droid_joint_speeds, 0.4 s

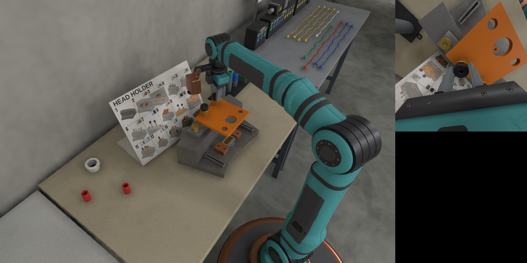R joints -10 -3 99 0 84 -84, 618 96 224, 0 0 -100, -100 -7 0, 33. Base. Camera -211 488 949, 65 -24 -72, -35 -94 1

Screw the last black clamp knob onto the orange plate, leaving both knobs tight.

[0.00, 0.00, 0.00, 0.00, 0.00, 2.06, 1.00, 0.000, 0.000, 0.000]
